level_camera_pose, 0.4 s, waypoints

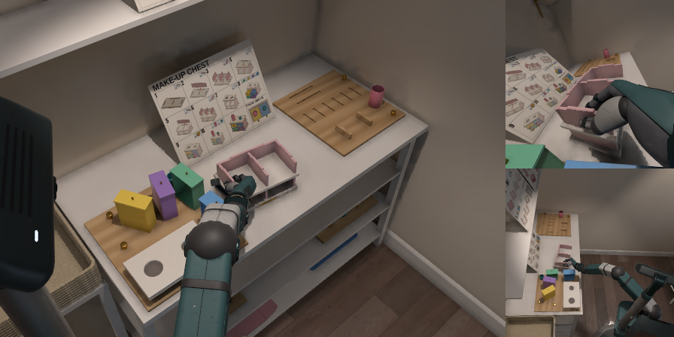R -64 1087 974, -51 54 67, 81 5 58, 3, tips 16 37 124, 21 55 125, 4 55 125. Base. Camera 1980, 0 73 69, 100 0 0
R484772493449554567581505558003t500500500i500500500m500500500 B500500500

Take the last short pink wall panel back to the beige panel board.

R484770493449554567581505558000t502514495i499490496m500494497
